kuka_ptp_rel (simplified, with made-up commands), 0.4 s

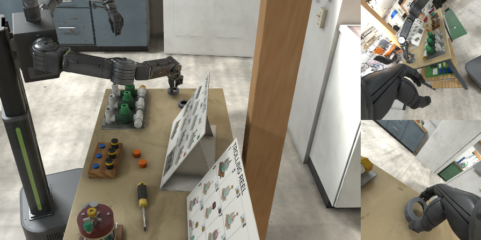R joints 82 33 -101 67 111 -42 -37, 628 -127 34, 0 0 -100, 51 86 0, 52, tips 12 8 105, 20 72 106, 5 72 105, -8 33 50, -18 33 45. L joints 116 77 -111 109 124 -65 -50, 443 281 203, 1 0 -100, -26 97 0, 31, tips 13 -17 105, 20 -61 105, 6 -61 105, -9 -34 55, -18 -32 50. Torso joints 736. Base. Camera 80 -1704 995, 29 77 -56, 94 -34 1

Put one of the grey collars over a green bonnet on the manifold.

R: PTP_REL {A1 5.91, A2 7.42, A3 -1.19, A4 18.96, A5 -1.91, A6 -1.88, A7 3.66}
R: GRIP(36.9)
R: SET_ring({ring_x 0.1, ring_y 0.8, ring_z -1.6})
R: SET_little({little_x -0.4, little_y 1.1, little_z -1.1})
L: PTP_REL {A1 -0.10, A2 -0.07, A3 -0.05, A4 -0.09, A5 0.01, A6 0.09, A7 -0.10}
